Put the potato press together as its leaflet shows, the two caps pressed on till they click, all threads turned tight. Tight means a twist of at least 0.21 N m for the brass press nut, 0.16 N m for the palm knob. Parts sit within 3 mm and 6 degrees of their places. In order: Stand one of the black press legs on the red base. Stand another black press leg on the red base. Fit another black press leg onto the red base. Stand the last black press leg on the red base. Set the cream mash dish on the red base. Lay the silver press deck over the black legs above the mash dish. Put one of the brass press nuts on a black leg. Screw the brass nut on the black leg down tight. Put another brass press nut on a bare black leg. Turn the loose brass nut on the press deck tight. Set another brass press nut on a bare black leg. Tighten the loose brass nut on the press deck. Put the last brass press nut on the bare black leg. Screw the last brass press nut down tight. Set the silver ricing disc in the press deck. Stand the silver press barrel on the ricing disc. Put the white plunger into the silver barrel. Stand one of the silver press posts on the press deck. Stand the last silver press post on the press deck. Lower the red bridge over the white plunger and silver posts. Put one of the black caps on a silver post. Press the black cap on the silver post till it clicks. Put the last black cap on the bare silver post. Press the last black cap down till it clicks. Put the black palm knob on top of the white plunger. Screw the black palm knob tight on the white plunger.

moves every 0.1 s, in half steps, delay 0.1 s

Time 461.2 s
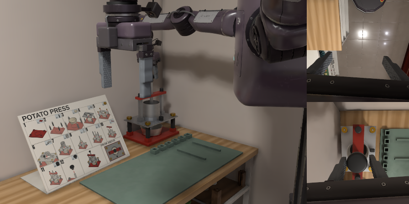C515 R498576648515597519579500439051e532506575 L486536404500600500568500427110e540462352

hold
hold
hold
hold
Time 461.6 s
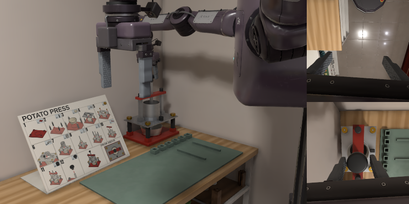C515 R498576648515597519579500439051e532506575 L486536404500600500568500427110e540462352

R503498492
R501498491
hold
hold
R505496494
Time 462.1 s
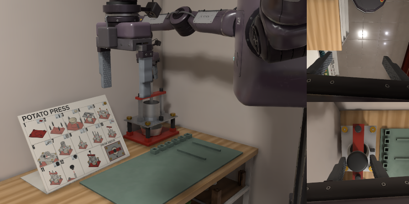C515 R497576647515597519579500439051e532506575 L485536404500600500568500427110e540462352

hold
R505498494
R507500493500486500500e521488515
R506498495500468500500e553470536
R505494496500460500500e561472539
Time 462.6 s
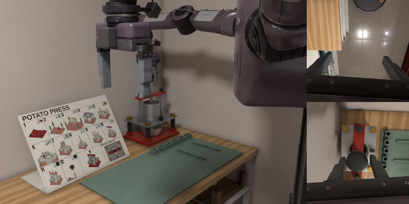C515 R497577647513597520585499448051e538502579 L485536404500600500568500427110e540462352

R505494494500458500500
R504494495500448500500
R501496496500426500500
R501498496500412500500
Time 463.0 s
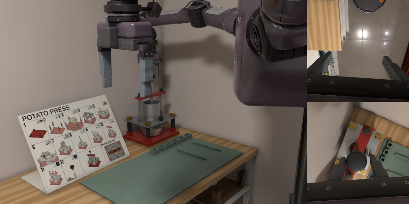C515 R497576647504597524599499489051e553498586 L486536404500600500568500427110e540462352

R501498496502408501500
R502498497500406503500
R502498497499404502500
R501498496500404500500
